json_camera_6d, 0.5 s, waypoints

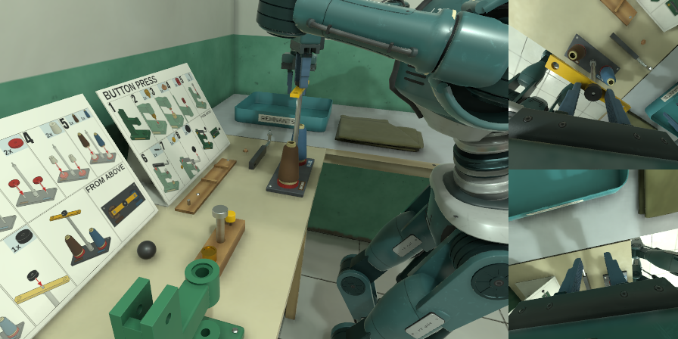R 146 -271 1133, -3 89 45, 96 15 -24, 39. L 119 -225 837, -3 89 45, -11 -45 88, 43. Base. Camera 445, 3 -89 -45
{"right": {"position": [0.146, -0.271, 1.133], "rotation": [0.281, -0.429, 0.859, 0.959, 0.152, -0.238], "gripper": 0.039}, "left": {"position": [0.119, -0.225, 0.837], "rotation": [-0.994, 0.024, -0.109, -0.108, -0.454, 0.885], "gripper": 0.043}, "base": [0.000, 0.000, 0.000]}

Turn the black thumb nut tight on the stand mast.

{"right": {"position": [0.146, -0.271, 1.133], "rotation": [0.281, -0.429, 0.859, 0.959, 0.152, -0.238], "gripper": 0.039}, "left": {"position": [0.118, -0.234, 0.833], "rotation": [-0.994, 0.024, -0.111, -0.109, -0.454, 0.884], "gripper": 0.080}, "base": [0.000, 0.000, 0.000]}
